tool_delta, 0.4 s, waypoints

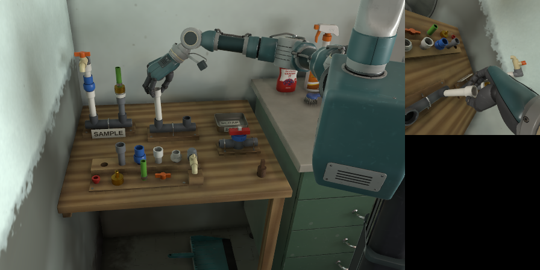R -140 606 1214, -22 93 28, -80 -1 -59, 23, tips 14 28 124, 24 66 125, 6 66 125, -10 43 56, -22 42 51. Base. Camera 793, 2 54 84, 100 -3 0

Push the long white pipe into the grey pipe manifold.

R498500493501501499485t504519494i498490497m499490496r500500500l500500500 B500500500
